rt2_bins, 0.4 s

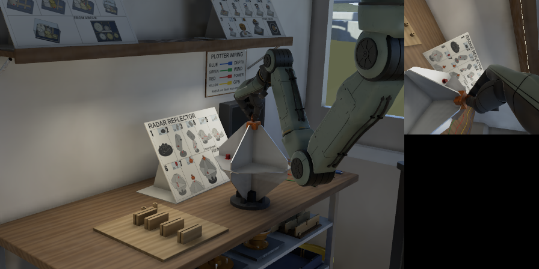R 149 -623 310, -36 -36 -86, 65 -76 5, 0, tips 20 50 147, 23 60 150, 8 51 85, -13 48 75. Base. Camera 745 990 651, -25 -94 -23, -97 25 2

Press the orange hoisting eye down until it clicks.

0 128 128 130 128 128 128 255 128 128 128 128 128 128 128 128 124 128 129 125 128 128 128
